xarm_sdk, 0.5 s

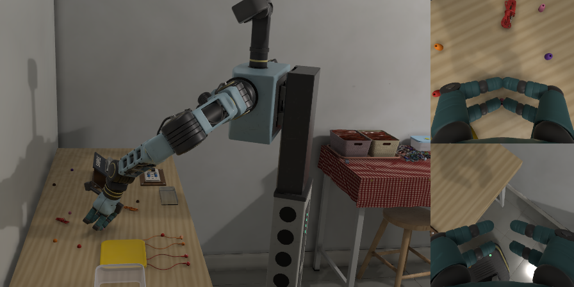R 411 -390 84, 38 -17 -91, -42 -91 0, 21, tips 19 -19 109, 19 18 109, -19 18 109, -19 -18 109. L 450 391 12, 41 -2 -91, -5 -100 0, 0, tips 19 7 108, 19 -6 107, -19 -10 109, -19 9 109. Base. Camera -306 1766 765, 26 -92 -29, -96 -28 6
right.set_servo_cartesian([411.4, -390.4, 83.5, -179.8, -24.9, -24.9])
right.set_gripper_position(160)
right.move_thumb(18.6, -18.7, 109.3)
right.move_index(18.6, 18.5, 109.2)
right.move_middle(-18.6, 18.5, 109.0)
right.move_ring(-18.6, -18.5, 109.2)
left.set_servo_cartesian([449.6, 391.4, 11.8, -179.9, -24.5, -2.9])
left.set_gripper_position(0)
left.move_thumb(18.6, 6.9, 107.9)
left.move_index(18.6, -6.5, 107.5)
left.move_middle(-18.6, -9.5, 108.5)
left.move_ring(-18.6, 8.6, 108.6)
base.move(0.0, 0.0, 0.0)

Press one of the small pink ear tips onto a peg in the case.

right.set_servo_cartesian([411.3, -390.5, 83.5, -179.8, -24.9, -24.9])
right.move_thumb(18.6, -18.8, 109.2)
right.move_index(18.6, 18.5, 109.1)
right.move_middle(-18.6, 18.1, 108.7)
right.move_ring(-18.6, -19.0, 109.2)
left.set_servo_cartesian([450.7, 322.3, 39.6, -179.9, -24.4, -5.8])
left.move_thumb(18.6, 5.9, 107.3)
left.move_index(18.6, -4.7, 106.3)
left.move_middle(-18.6, -6.6, 106.6)
left.move_ring(-18.6, 6.0, 106.7)
